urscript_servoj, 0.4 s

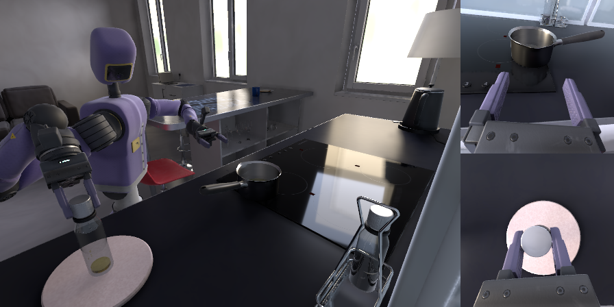R joints 120 128 -73 131 73 -98 38, 182 -461 165, 46 -47 -76, -71 -71 1, 32. L joints 81 59 -96 130 -25 -21 -81, 381 12 108, 61 -79 -10, -79 -61 -1, 68. Torso joints 346. Camera 461 -798 407, -3 92 -39, 100 3 -2
servoj([2.0983, 2.2255, -1.2726, 2.2802, 1.2706, -1.7088, 0.6585]) # right
rq_move(136) # right
servoj([1.4054, 1.0305, -1.6671, 2.2743, -0.4319, -0.3606, -1.4087]) # left
rq_move(0) # left
set_torso([0.346])

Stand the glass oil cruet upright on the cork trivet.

servoj([2.0974, 2.2450, -1.2978, 2.2931, 1.2578, -1.6845, 0.6602]) # right
rq_move(254) # right
